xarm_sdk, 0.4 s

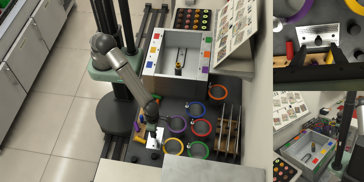R 453 384 87, 0 0 -100, 100 -1 0, 58. Base. Camera 1207 606 1501, -56 -21 -80, -21 97 -11
arm.set_servo_cartesian([452.6, 384.2, 87.5, -179.9, -0.2, 89.5])
arm.set_gripper_position(449)
base.move(0.0, 0.0, 0.0)

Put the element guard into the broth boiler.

arm.set_servo_cartesian([452.7, 385.2, 60.2, -179.9, -0.2, 89.5])
arm.set_gripper_position(340)
